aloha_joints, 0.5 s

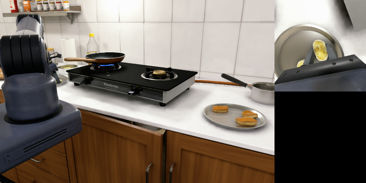R joints -57 84 23 -19 65 -110, 501 558 879, 34 -4 -94, -11 -99 0, 40. Torso joints 590. Base. Camera -238 -602 1242, 76 56 -33, 58 -81 -1
[-0.996, 1.461, 0.399, -0.340, 1.140, -1.918, 0.36, 0.590, 0.000, 0.000, 0.000]

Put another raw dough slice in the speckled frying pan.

[-0.996, 1.445, 0.404, -0.338, 1.153, -1.922, 0.36, 0.590, 0.000, 0.000, 0.000]
